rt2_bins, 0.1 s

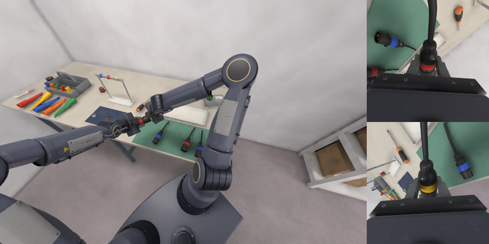R 506 -196 982, 55 4 -83, -83 6 -55, 40. L 520 -129 971, 39 -62 -68, 82 -10 56, 36. Camera 31 -48 1530, 47 -38 -79, -63 -78 0

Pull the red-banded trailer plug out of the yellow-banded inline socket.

0 128 127 128 126 128 127 184 128 130 127 125 132 134 193
